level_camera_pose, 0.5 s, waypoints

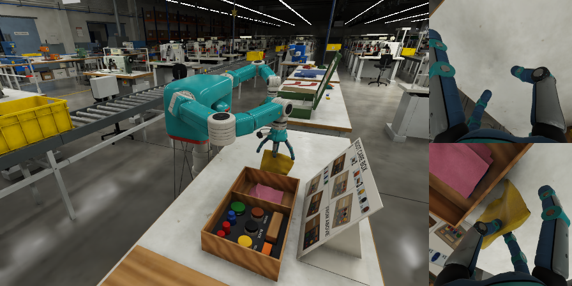R 263 466 851, 0 100 0, 44 0 90, 0, tips 0 -6 124, 75 0 122, 0 8 124, -75 0 122. L 360 462 1373, 1 100 1, 97 -1 -23, 47, tips 0 30 123, 96 0 109, 0 -30 123, -96 0 108. Base. Camera 616, 0 43 90, 100 1 0
R566616463500600500544500590000t500500500i500500500m500500500r500500500 L590616593501600501597499477047t500500500i500500500m500500500r500500500 B500500500

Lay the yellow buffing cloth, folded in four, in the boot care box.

R551630432500600500543500590000t500514491m500479487 L590615593501600501597499477047i501500499
